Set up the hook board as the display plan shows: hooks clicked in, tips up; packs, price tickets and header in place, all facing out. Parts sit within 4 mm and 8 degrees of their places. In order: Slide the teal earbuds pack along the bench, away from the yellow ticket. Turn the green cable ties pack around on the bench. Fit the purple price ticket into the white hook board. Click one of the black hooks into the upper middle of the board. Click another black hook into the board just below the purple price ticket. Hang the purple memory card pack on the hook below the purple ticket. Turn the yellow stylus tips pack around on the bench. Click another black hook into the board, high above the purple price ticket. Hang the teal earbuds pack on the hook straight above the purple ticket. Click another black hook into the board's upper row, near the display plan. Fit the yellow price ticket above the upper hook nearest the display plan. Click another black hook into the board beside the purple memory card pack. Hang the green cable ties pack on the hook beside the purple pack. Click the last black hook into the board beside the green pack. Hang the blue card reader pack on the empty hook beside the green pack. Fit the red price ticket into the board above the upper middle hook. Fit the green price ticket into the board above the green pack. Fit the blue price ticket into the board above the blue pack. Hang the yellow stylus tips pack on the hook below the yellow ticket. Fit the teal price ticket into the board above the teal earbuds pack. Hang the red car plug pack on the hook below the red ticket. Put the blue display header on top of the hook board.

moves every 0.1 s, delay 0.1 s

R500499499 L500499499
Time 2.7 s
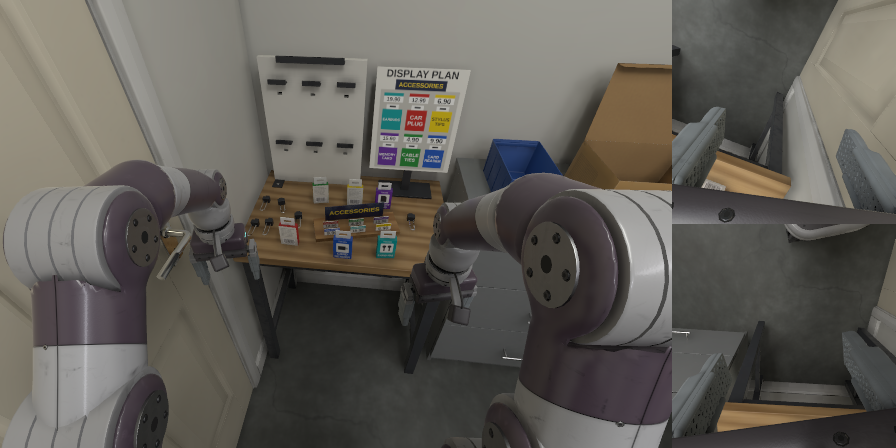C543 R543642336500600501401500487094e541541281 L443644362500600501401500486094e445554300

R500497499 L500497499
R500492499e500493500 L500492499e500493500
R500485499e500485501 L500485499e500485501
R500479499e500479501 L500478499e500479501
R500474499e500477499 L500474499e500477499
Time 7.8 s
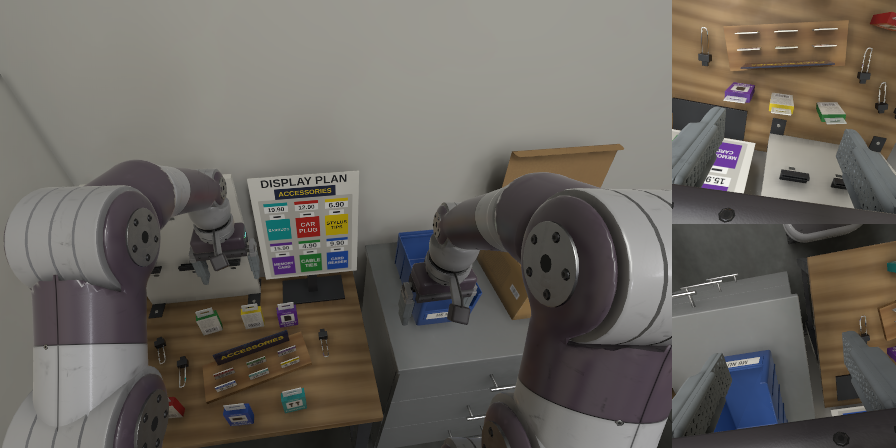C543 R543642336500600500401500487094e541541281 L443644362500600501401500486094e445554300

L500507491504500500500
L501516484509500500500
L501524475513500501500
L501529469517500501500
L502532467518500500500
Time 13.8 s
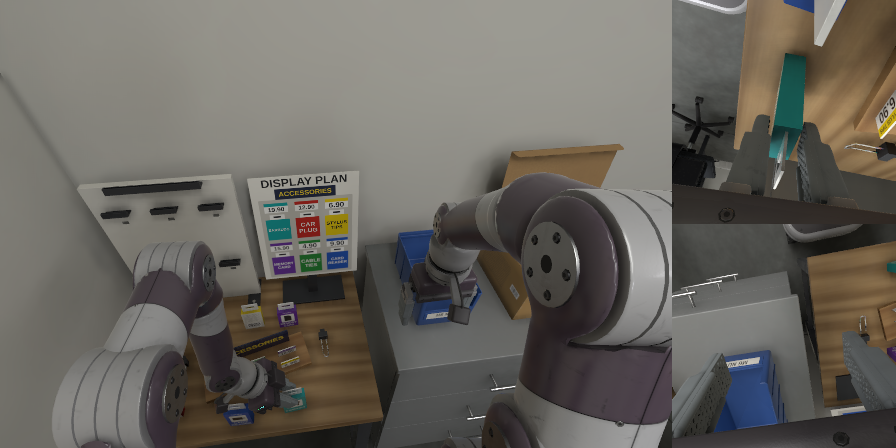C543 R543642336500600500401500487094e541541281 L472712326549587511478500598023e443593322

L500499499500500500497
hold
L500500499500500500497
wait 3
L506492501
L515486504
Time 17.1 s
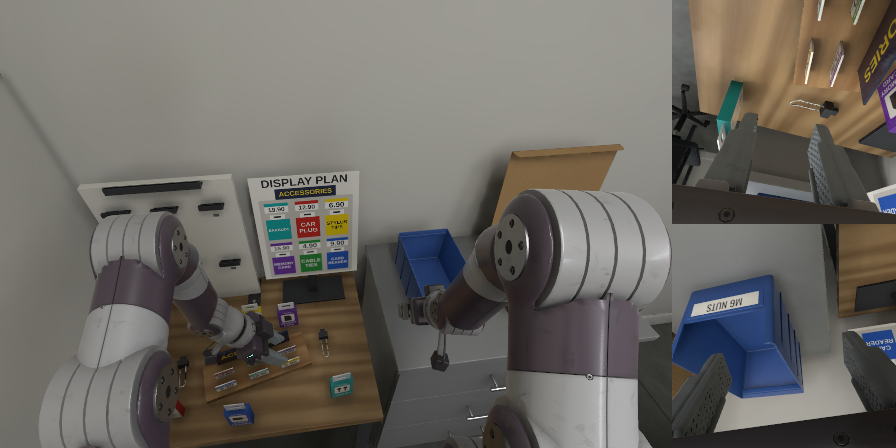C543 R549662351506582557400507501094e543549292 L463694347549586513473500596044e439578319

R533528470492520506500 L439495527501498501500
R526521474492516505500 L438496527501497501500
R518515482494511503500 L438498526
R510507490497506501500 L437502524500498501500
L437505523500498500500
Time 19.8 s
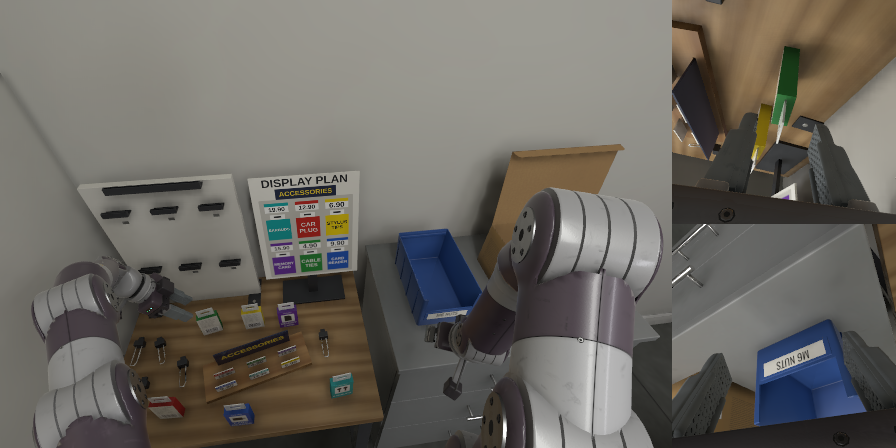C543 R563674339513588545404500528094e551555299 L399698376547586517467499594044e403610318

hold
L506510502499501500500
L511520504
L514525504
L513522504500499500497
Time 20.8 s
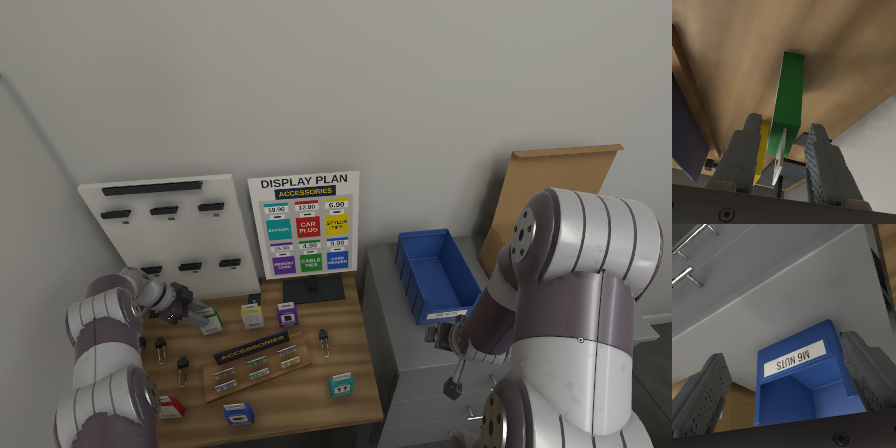C543 R563674339513588545404500528094e551555299 L406711379548586516468500595038e407622321

L501499499500500501497
hold
L501499499500500500497
hold
L500499499500500500497
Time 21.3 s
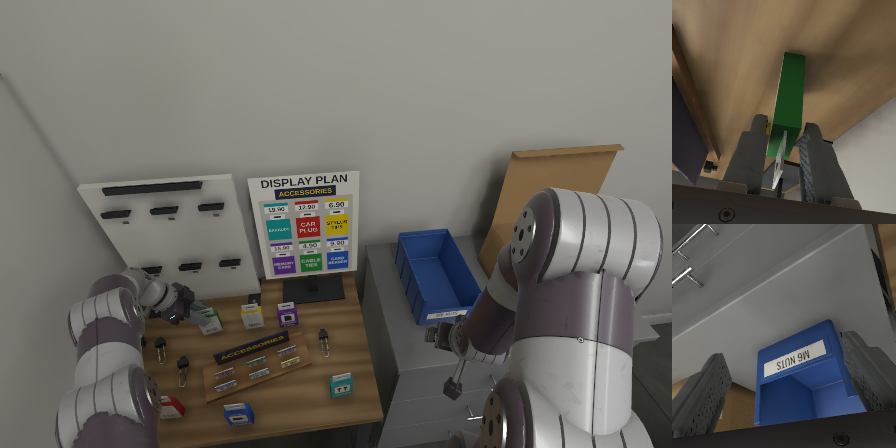C543 R563674339513588545404500528094e551555299 L406712379547587516468500595029e407622321

hold
L500499499501500500497
hold
L501499499500500500497
hold
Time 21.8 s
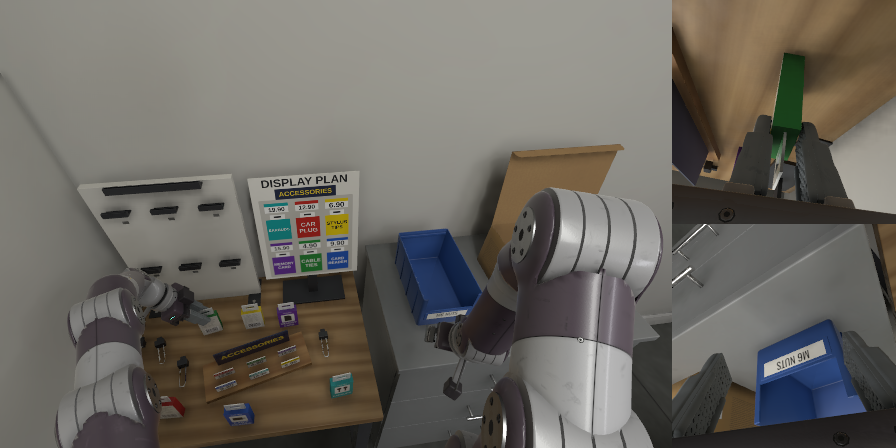C543 R563674339513588545404500528094e551555299 L406712379547587516468500595023e407622321

L501499499500500500497
L500499499
hold
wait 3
L501490500501496500500
L501482502503491500500
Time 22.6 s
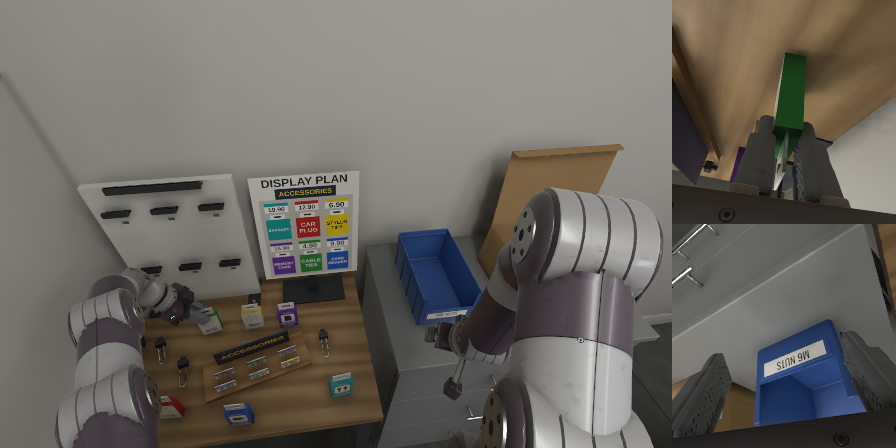C543 R563674339513588545404500528094e551555299 L406712379547587516468500595019e407622321

L502479504508482501500
L502483505511474501500
L501486503510469501500
L499488502509469500500
L499491502506470499500
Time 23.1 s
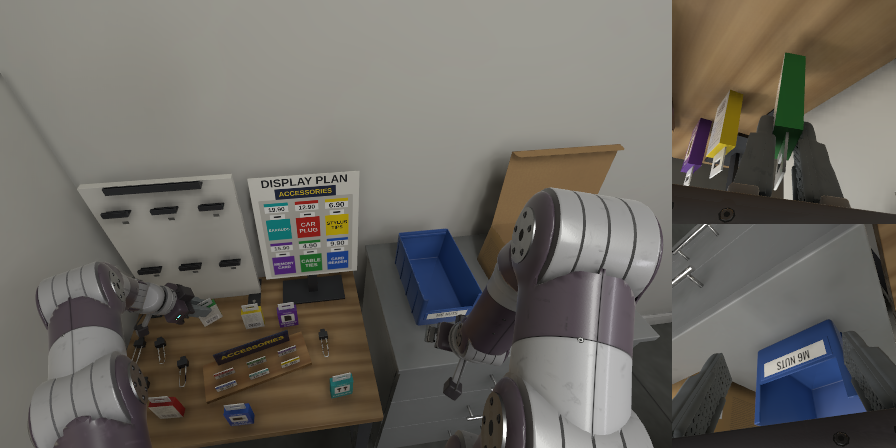C543 R563674339513588545404500528094e551555299 L407704382536583543437488576019e408602319

L500494502504470497500
L500496501502469496500
L500498500501468495500
Re500500499 L500498500501467495500e518494505
L499499499501466494500
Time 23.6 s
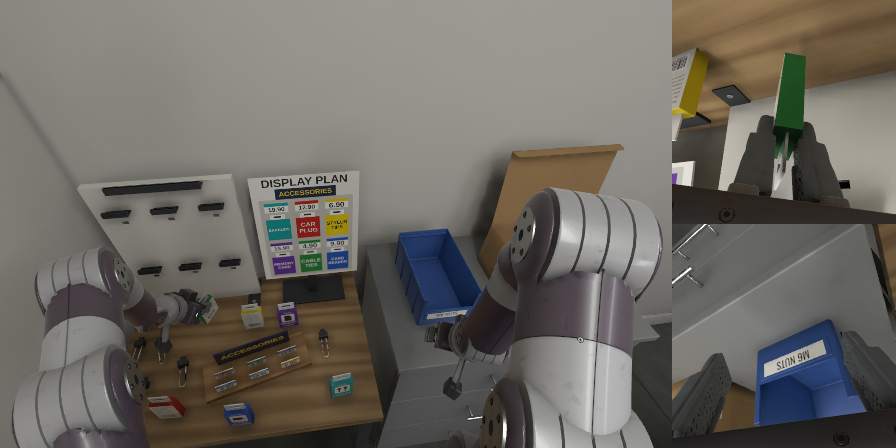C543 R563674339513588545404500528094e551555299 L406701383510578562406488531019e414595318

L499499499500466494500
L499499499500466494500
L499500499500467495500
L499501498499468496500
L499502498499470496500
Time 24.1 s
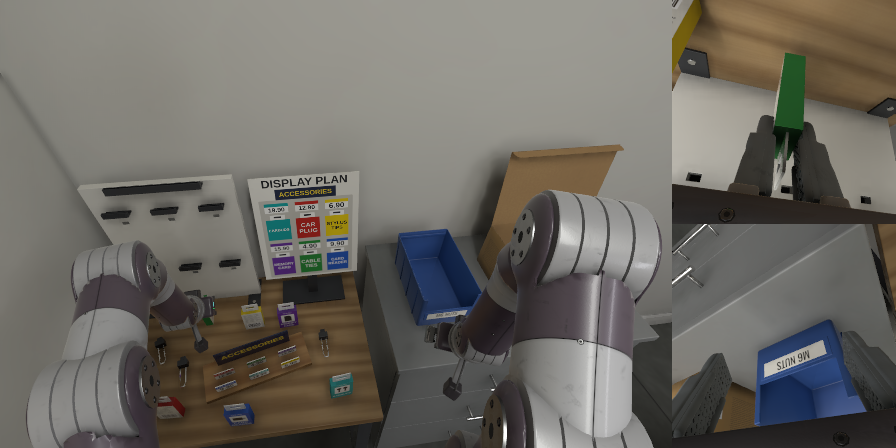C543 R563674339513588545404500528094e551555299 L406702382482579559404499472019e425594321

L499503498498472497500
L498504497498475497500
L499504497498477498500
L499505497497477498500
L500506496497477498500
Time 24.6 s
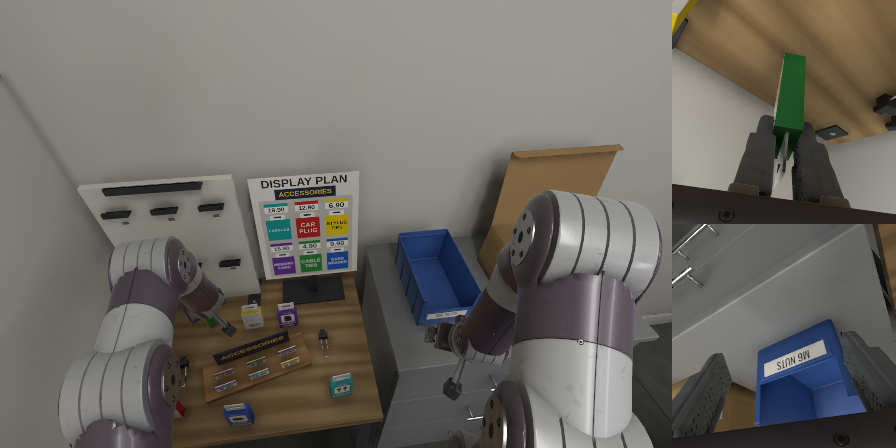C543 R563674339513588545404500528094e551555298 L406704381462582543428503431019e434595326

L500506496497477497500
L500507496497477497500
L501508496497482498500
L501509496498489499500
L501509498499495499500
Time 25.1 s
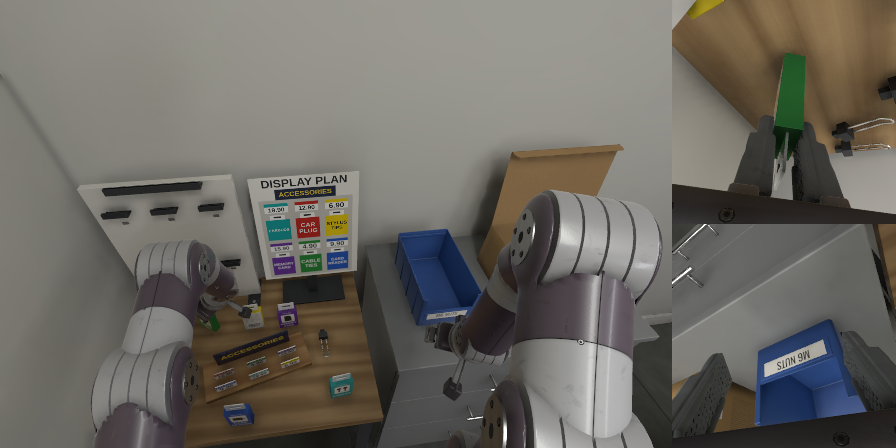C543 R563674339513588545404500528094e551555298 L406708380454586521459500409019e438601329

L500508499500498500500
L500505499
hold
hold
hold
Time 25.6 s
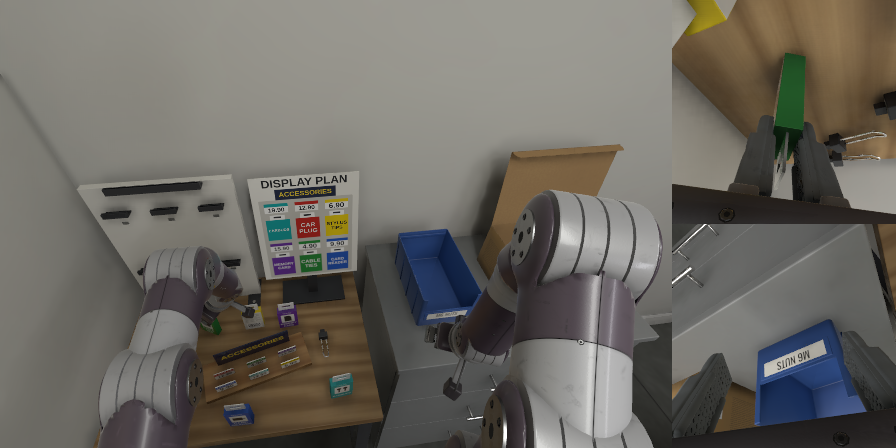C543 R563674339513588545404500528094e551555298 L406712380453586518464500407019e438605330

L500499499500500500525
hold
hold
hold
L503494497
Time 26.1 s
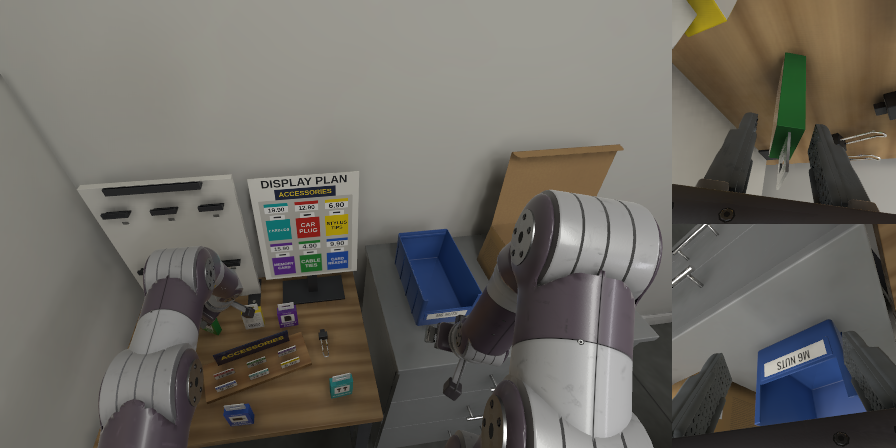C543 R563674339513588545404500528094e551555298 L406712380453586518464500407044e438605330

L508485496
L513476495
L516471493500499500500
L523474495500494500500
L531482498500488500500
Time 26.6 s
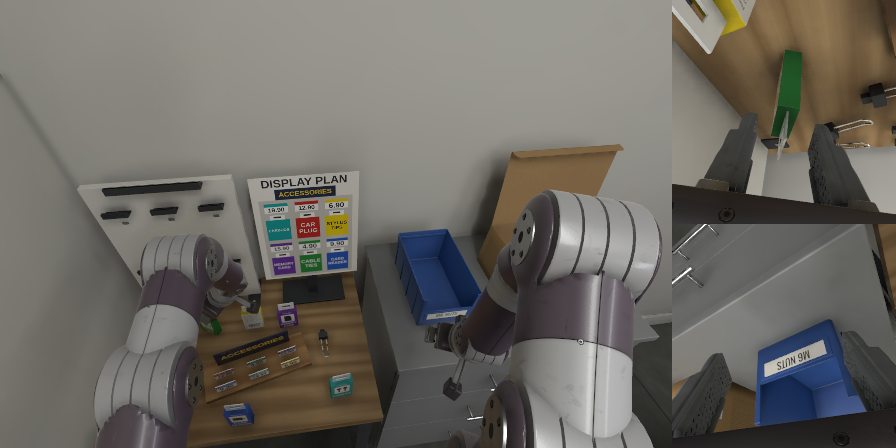C543 R563674339513588545404500528094e551555298 L412702378453586518465500406044e441597329

L541490501500482500500
L549496503500477500500
L552498503500475500500
L548499502500476500500
L539499501500481500500
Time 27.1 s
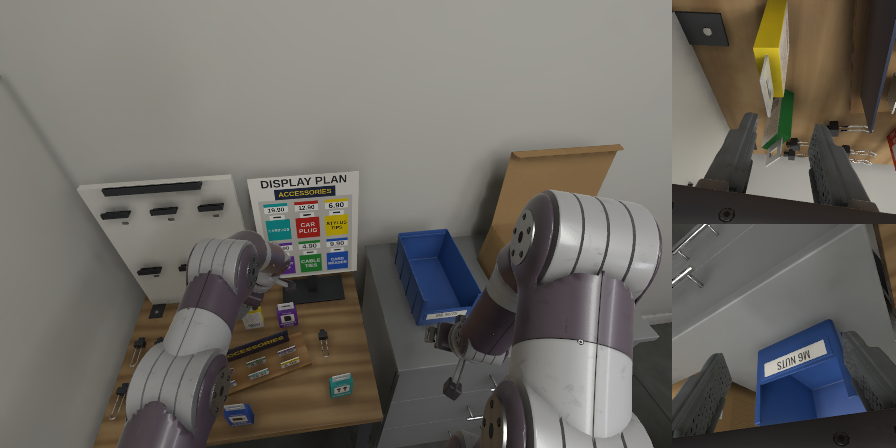C543 R563674339513588545404500528094e550555298 L436699379450586500501500400044e456600329

L528500501500487500500
L516500500500492500500
hold
hold
L499499499
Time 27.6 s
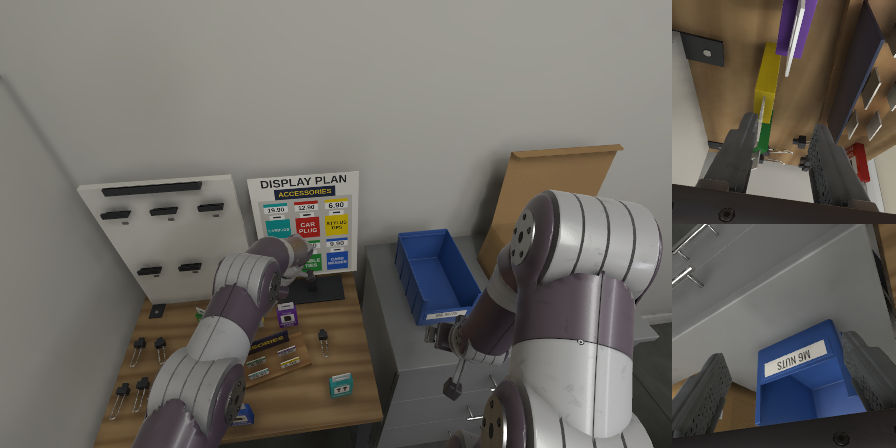C543 R563674339513588545404500528094e550555298 L446699379450586491519500402044e464609330

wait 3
L498499499
hold
L498499499
hold
hold
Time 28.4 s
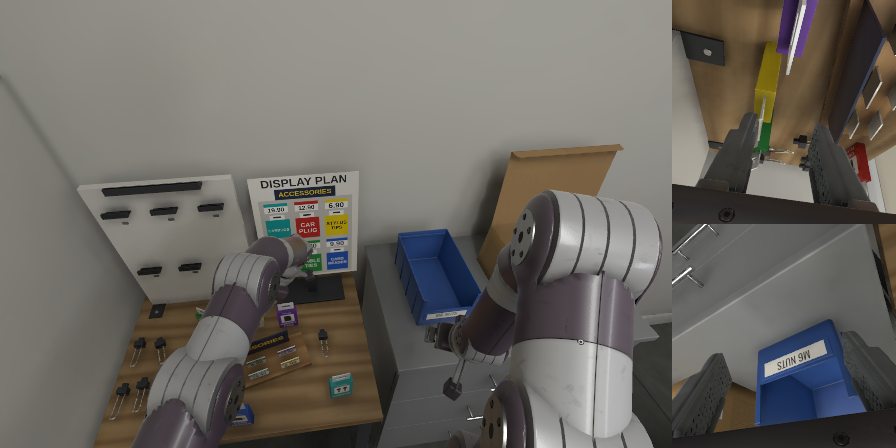C543 R563674339513588545404500528094e551555298 L446699379450586491518500402044e463608330

L503497498502507501522
L507496496503515503500
L513494492504523505500
L517494489505529506500
L519495484505533506500
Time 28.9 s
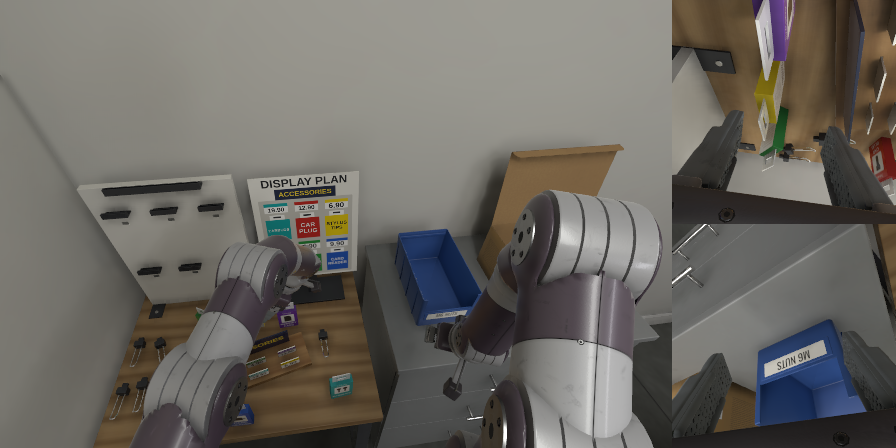C543 R563674339513588545404500528094e551555298 L450697377446584508494505400066e467601327

L520499478505533506500
L522504469503533506500
L523510461502533506500
L523518456501534506500
L521525455501534506500
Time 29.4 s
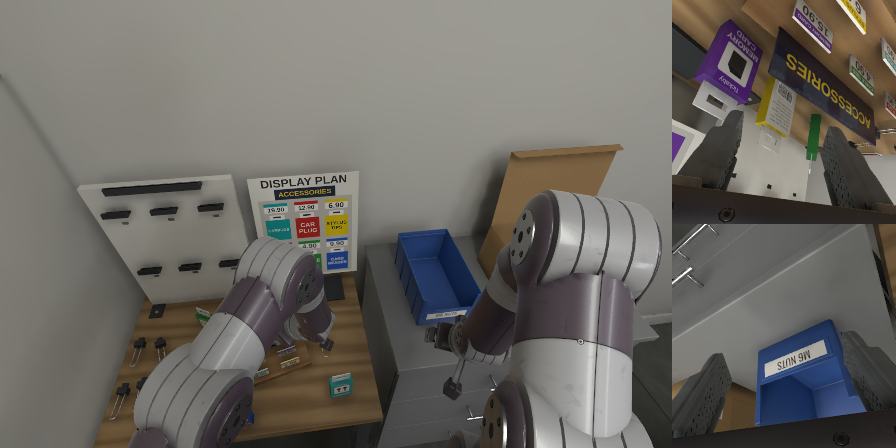C543 R562674340513588545404500528094e550555299 L461700362453576545437507422066e479590319

Re500500499 L517530460501531506500e524529494
L513532467501528505500
L509528478501522503500
L505520486501515502500
L501510494
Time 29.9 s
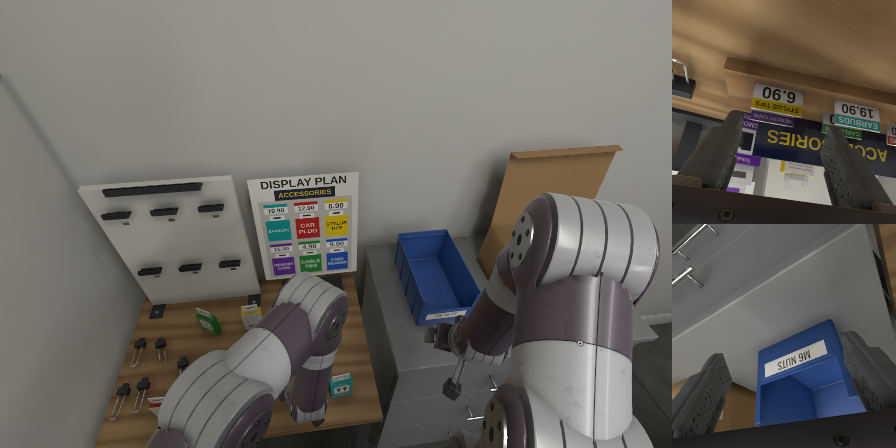C543 R562675340513588545404500528094e550556299 L468715345473571565408500461066e489605315

L500503497
hold
hold
L498499511
L498499520501500499500
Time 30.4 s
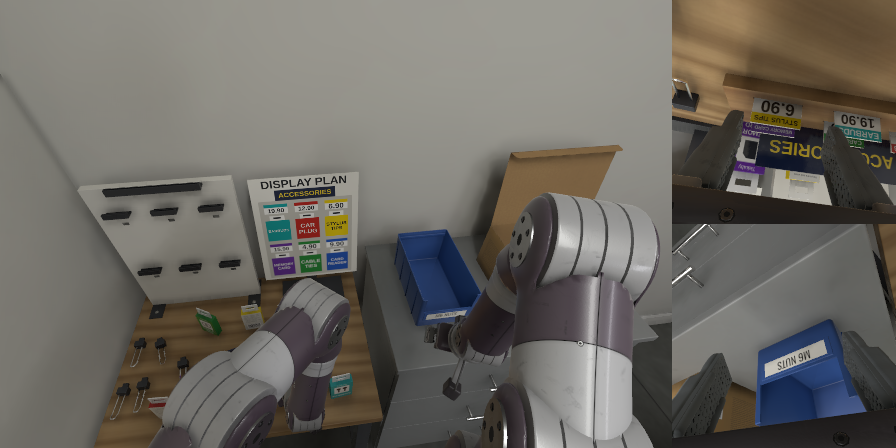C543 R562675340513588545404500528094e550556299 L469717345474571566407500464066e490608314

L498499516
hold
hold
hold
hold
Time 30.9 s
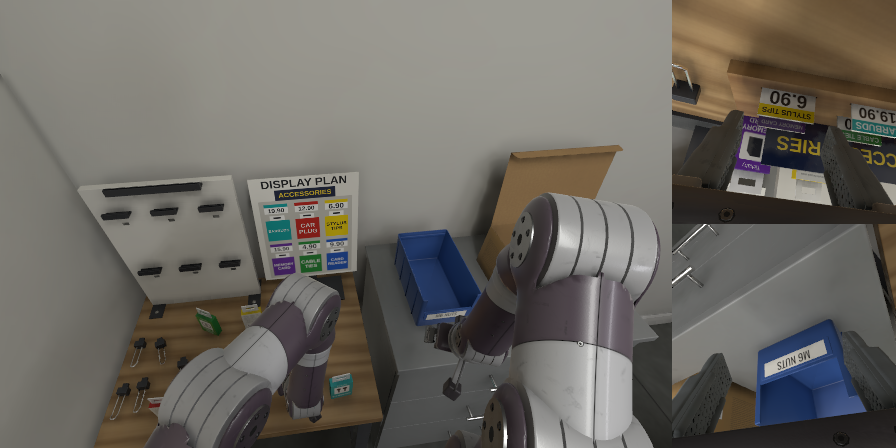C543 R562675340513588545404500528094e550556298 L469717350475570566407501464066e487608317

hold
L500500499
hold
hold
hold
L495505507
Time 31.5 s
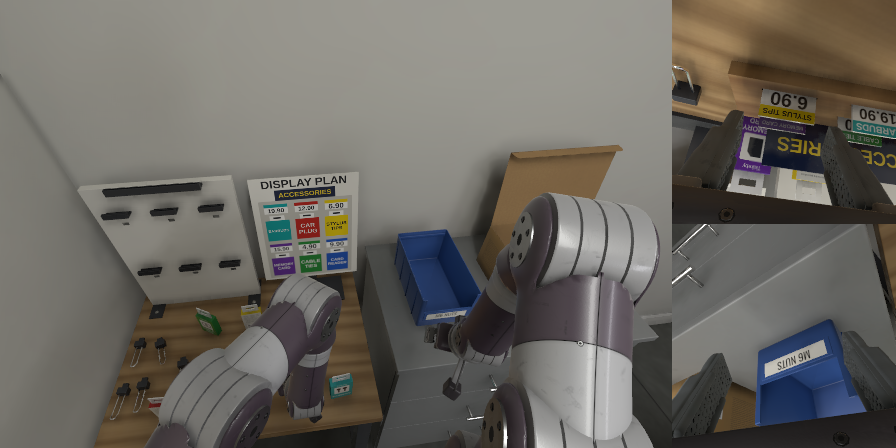C543 R562675340513588545404500528094e550556299 L469717350475570566407501464066e487608317

L492511516500500500497
L491513520
L492512518500500500497
L494508513
L496505509501500499497
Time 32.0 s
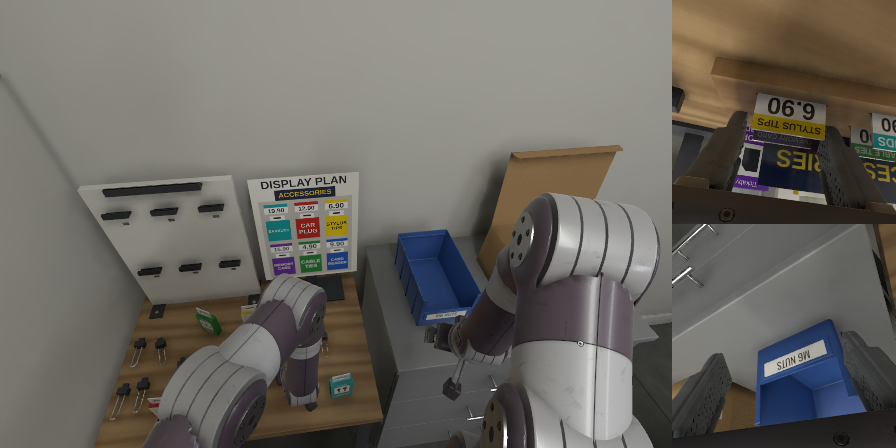C543 R563675340513588545404500528094e550556298 L465723358475571566407500464060e482613320

hold
L499500500500500500497
L499499499
L499499499500500500497
hold
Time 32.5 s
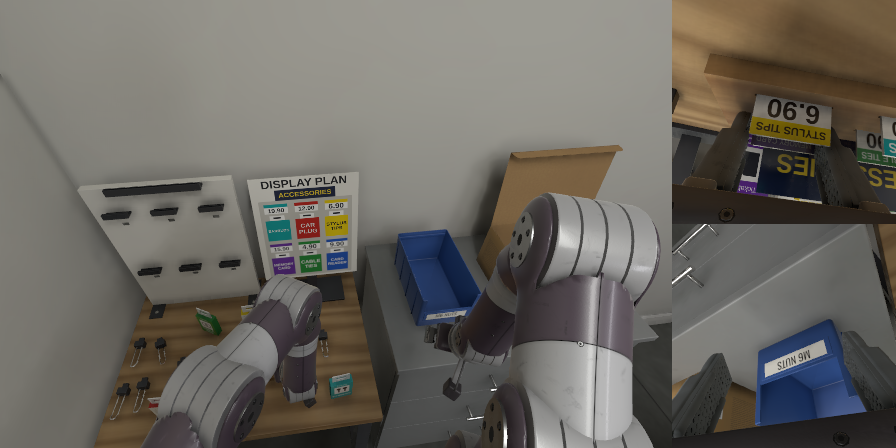C543 R562675340513588545404500528094e550556298 L465724360475570566407501464051e480614322

L499499499500500500497
hold
L500499500500500500497
hold
hold
L499499499
